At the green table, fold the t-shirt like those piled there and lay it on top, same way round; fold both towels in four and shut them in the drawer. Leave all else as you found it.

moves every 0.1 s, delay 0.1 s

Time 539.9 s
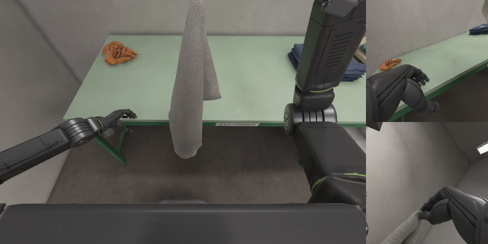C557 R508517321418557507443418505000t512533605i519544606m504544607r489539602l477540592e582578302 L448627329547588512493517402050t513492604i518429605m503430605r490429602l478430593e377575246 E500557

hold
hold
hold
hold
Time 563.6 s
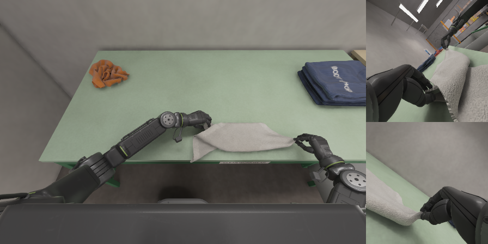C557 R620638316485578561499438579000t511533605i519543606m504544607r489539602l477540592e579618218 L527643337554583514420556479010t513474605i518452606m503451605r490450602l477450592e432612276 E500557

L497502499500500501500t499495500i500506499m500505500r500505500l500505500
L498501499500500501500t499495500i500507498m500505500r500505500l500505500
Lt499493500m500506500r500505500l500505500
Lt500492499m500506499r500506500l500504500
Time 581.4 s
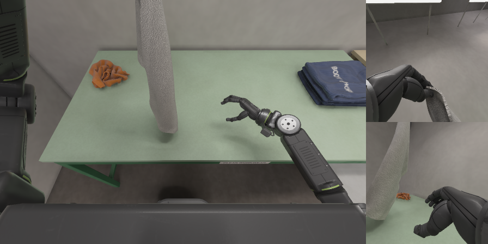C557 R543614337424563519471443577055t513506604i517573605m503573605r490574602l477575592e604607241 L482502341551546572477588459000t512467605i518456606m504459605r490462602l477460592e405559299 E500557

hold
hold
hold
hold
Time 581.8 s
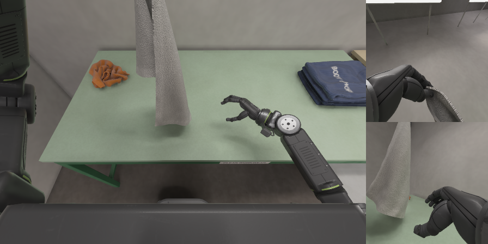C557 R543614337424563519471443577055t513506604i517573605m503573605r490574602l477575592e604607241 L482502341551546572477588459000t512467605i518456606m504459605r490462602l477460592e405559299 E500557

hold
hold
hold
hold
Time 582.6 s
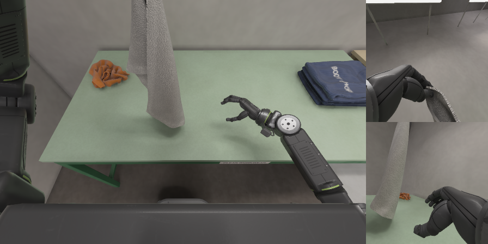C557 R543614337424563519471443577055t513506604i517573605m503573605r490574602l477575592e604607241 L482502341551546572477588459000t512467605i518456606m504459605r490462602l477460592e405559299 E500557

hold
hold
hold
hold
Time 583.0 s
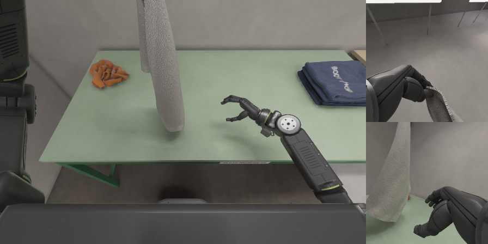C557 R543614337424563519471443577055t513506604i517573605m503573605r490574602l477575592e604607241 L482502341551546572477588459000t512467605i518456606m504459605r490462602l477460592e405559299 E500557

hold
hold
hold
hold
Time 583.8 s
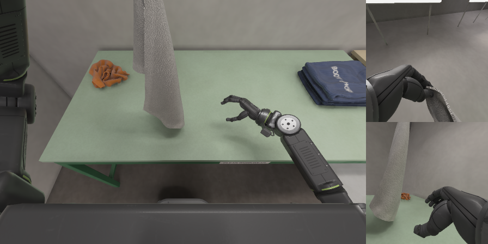C557 R543614337424563519471443577055t513506604i517573605m503573605r490574602l477575592e604607241 L482502341551546572477588459000t512467605i518456606m504459605r490462602l477460592e405559299 E500557

hold
hold
hold
hold
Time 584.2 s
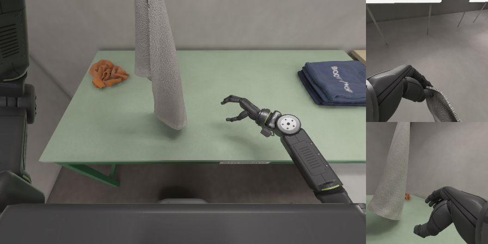C557 R543614337424563519471443577055t513506604i517573605m503573605r490574602l477575592e604607241 L482502341551546572477588459000t512467605i518456606m504459605r490462602l477460592e405559299 E500557

hold
hold
hold
hold
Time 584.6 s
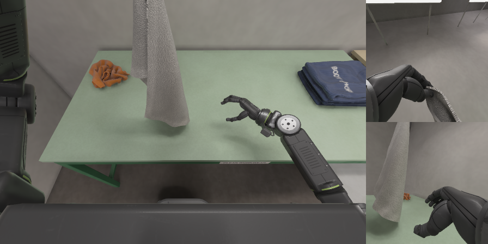C557 R543614337424563519471443577055t513506604i517573605m503573605r490574602l477575592e604607241 L482502341551546572477588459000t512467605i518456606m504459605r490462602l477460592e405559299 E500557

hold
hold
hold
hold
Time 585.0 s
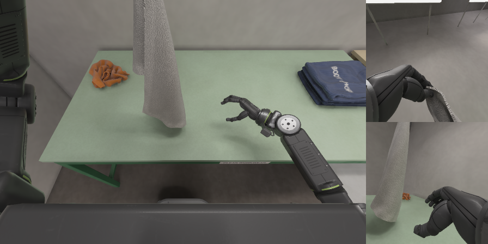C557 R543614337424563519471443577055t513506604i517573605m503573605r490574602l477575592e604607241 L482502341551546572477588459000t512467605i518456606m504459605r490462602l477460592e405559299 E500557

hold
hold
hold
hold
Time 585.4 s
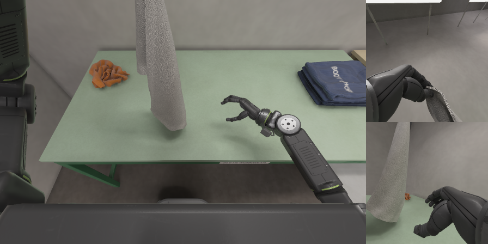C557 R543614337424563519471443577055t513506604i517573605m503573605r490574602l477575592e604607241 L482502341551546572477588459000t512467605i518456606m504459605r490462602l477460592e405559299 E500557

hold
hold
hold
hold
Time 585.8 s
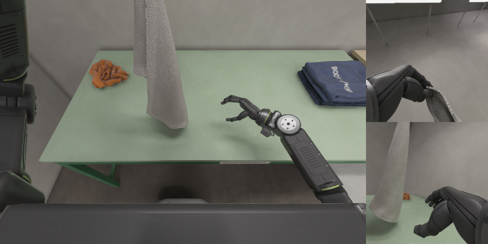C557 R543614337424563519471443577055t513506604i517573605m503573605r490574602l477575592e604607241 L482502341551546572477588459000t512467605i518456606m504459605r490462602l477460592e405559299 E500557

hold
hold
hold
hold
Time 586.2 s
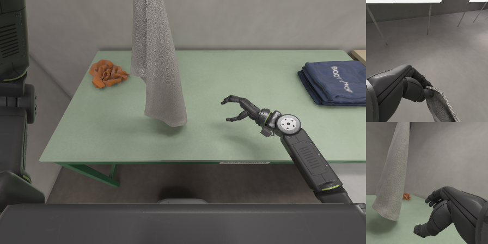C557 R543614337424563519471443577055t513506604i517573605m503573605r490574602l477575592e604607241 L482502341551546572477588459000t512467605i518456606m504459605r490462602l477460592e405559299 E500557

hold
hold
L499499498500499500500
L495500494500494501500
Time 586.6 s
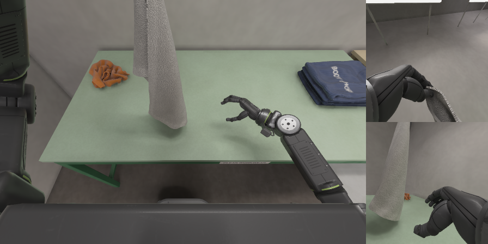C557 R543614337424563519471443577055t513506604i517573605m503573605r490574602l477575592e604607241 L482502341551546572477588459000t512467605i518456606m504459605r490462602l477460592e405559299 E500557

L491501489500488501500e493488497
L488503486500483501500e487481494
L487505486500480501500e486475493
L488506488501480501500e483468490
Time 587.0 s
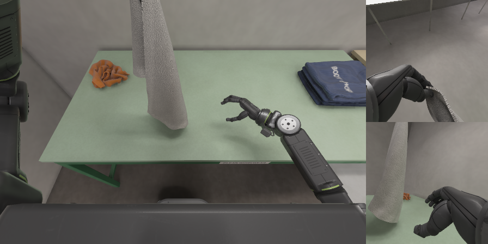C557 R543614337424563519471443577055t513506604i517573605m503573605r490574602l477575592e604607241 L480502339541547578482588457000t512467605i518456606m504459605r490462602l477460592e404556298 E500557

L490508490501480501500e473446477
L492509492501481501500e468424463
L491510494500482500500e471406449
L491511496499483500500e484397441
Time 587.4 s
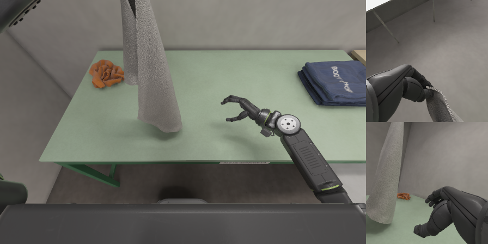C557 R543614337424563518471443577055t513506604i517573605m503573605r490574602l477575592e604607241 L477505336523546585490589455000t512467605i518456606m504459605r490462602l477460592e397541293 E500557

L490511498499483499500e501393435
L488512500499482499500e518397433
L487513502499483500500e530413441
L487515505498484501500e538430453
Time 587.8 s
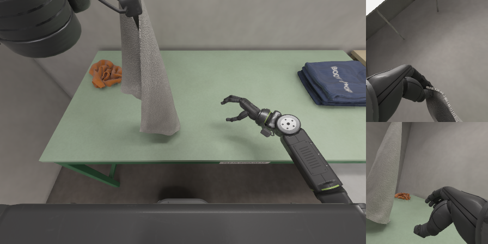C557 R543614337424563519471443577055t513506604i517573605m503573605r490574602l477575592e604607241 L475509336509546588498589454000t512467605i518456606m504459605r490462602l477460592e395509275 E500557

L489519508497486501500e545443466
L492523511497487502500e552450476
L494527514497487502500e558457485
L494529517497488502500e557467495
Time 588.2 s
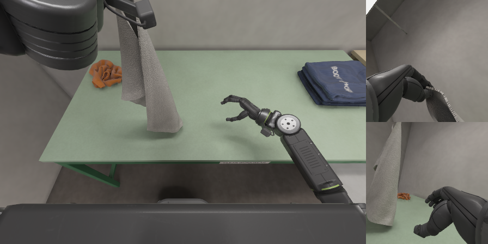C557 R543614337424563519471443577055t513506604i517573605m503573605r490574602l477575592e604607241 L472516339496548587504588452000t512467605i518456606m504459605r490462602l477460592e407489263 E500557

L494531519e544482507
L493533522497495501500e529495519
L491536527497498500500e516506528
L489539531496499500500e509513535
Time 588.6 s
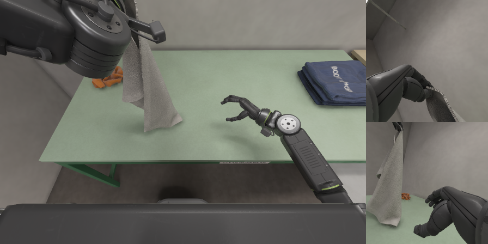C557 R543614337424563519471443577055t513506604i517573605m503573605r490574602l477575592e603607241 L469525345487550585508586450000t512467605i518456606m504459605r490462602l477460592e421482263 E500557

L489541535496500500500e506518538
L489542537e504522540
L490543539497500500500e500528542
L489543540497500499500e495534542
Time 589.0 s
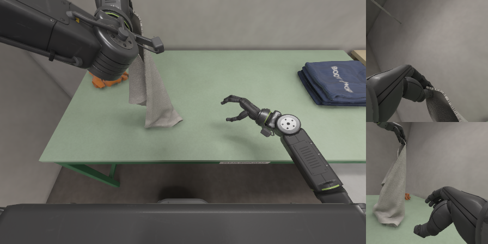C557 R543614337424563519471443577055t513506604i517573605m503573605r490574602l477575592e604607241 L466538357487554583508584447000t512467605i518456606m504459605r490462602l477460592e423486274 E500557

L489544539497500499500e492537540
L488544538497500499500e491539537
L489544537496501499500e488542534
L489544536496502499500e483548531
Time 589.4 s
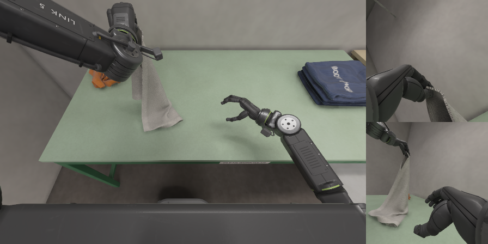C557 R543614337424563519471443577055t513506604i517573605m503573605r490574602l477575592e604607241 L463552369488557581509582444000t512466605i518456606m504459605r490462602l477460592e422497287 E500557

L489544536496502500500e477555528
L488545537496502500500e475561525
L487545537496502500500e476565522
L487546537496502499500e479566518
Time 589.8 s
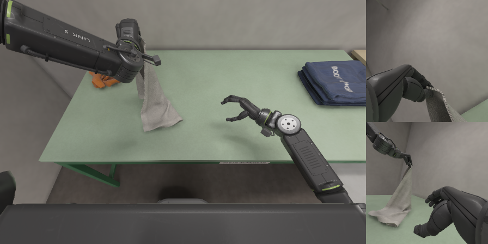C557 R543614337424563519471443577055t513506604i517573605m503573605r490574602l477575592e604607241 L460566381489561579508580440000t512466605i518456606m504459605r490462602l477460592e416512296 E500557

L487545535496502499500e486562515
L488544533496502499500e490558511
L489541530496502499500e495553509
L490539528496502499500e501543508
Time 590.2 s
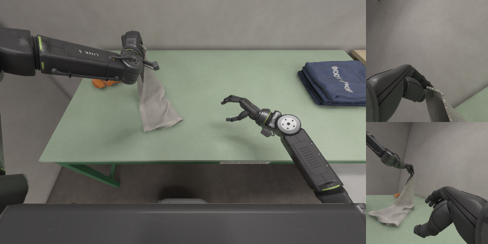C557 R543614337424563519471443577055t513506604i517573605m503573605r490574602l477575592e604607240 L457581392491565576507576436000t512466605i518456606m504459605r490462602l477460592e411532301 E500557

L490537525495503500500e502539506
L491535523495504500500e504534505
L492533521494505500500e504529504
L493531519494506499500e508524505
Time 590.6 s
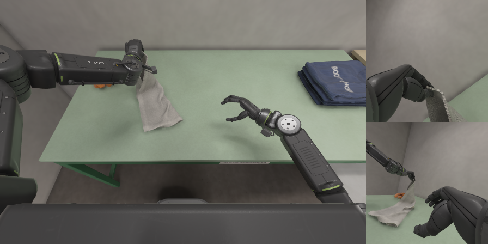C557 R543614337424563519471443577055t513506604i517573605m503573605r490574602l477575592e604606240 L454593400494569573505573432000t512466605i518456606m504459605r490462602l477460592e411544303 E500557

L494529517494506499500
L495525514494505499500
L496516509
L498508504
